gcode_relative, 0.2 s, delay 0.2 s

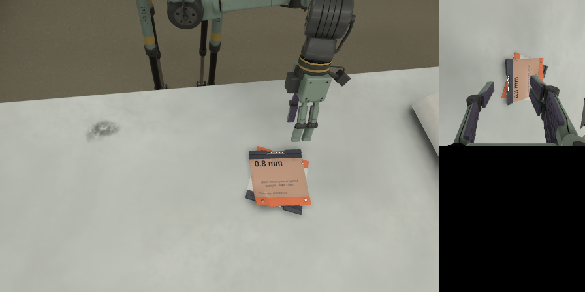R 696 219 106, 43 0 -90, 90 -11 43, 67. Camera 929 -72 626, -36 16 -92, 17 98 10

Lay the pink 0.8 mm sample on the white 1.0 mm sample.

G91 G1 X-18.0 Y-8.0 Z13.7 A-0.2 B-5.8 C-0.4 S90.4
